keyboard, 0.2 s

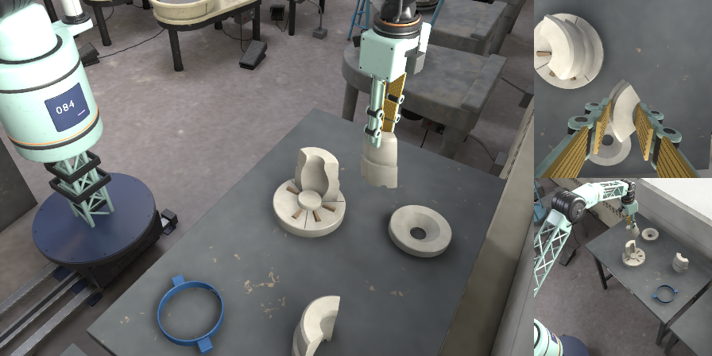R 258 600 758, 6 100 -3, 72 -2 69, 38. Camera 808, 0 70 71, 100 0 0

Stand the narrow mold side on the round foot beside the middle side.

> a9 f1 s20 k1 q13 j1 x38
